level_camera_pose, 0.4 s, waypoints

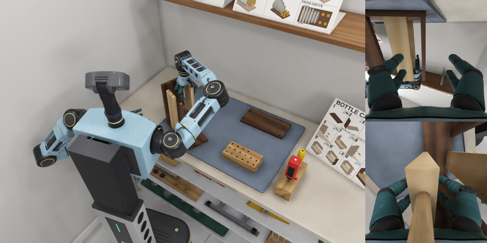R -64 1074 1279, 0 100 0, -86 0 -50, 42, tips 18 -29 131, 19 29 131, -19 29 131, -19 -29 131. L -302 1173 1218, 85 0 53, -53 0 85, 86, tips 19 51 131, 19 -51 131, -19 -51 131, -19 51 131. Base. Camera 1291, -6 71 71, 100 8 0
R484769570500600500414500450042t500500500i500500500m500500500r500500500 L425793554585500553447500585086t500500500i500500500m500500500r500500500 B500500500

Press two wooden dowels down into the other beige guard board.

R485766570500600500414500450042t500501500 L425793555585500553447500585086m500499500
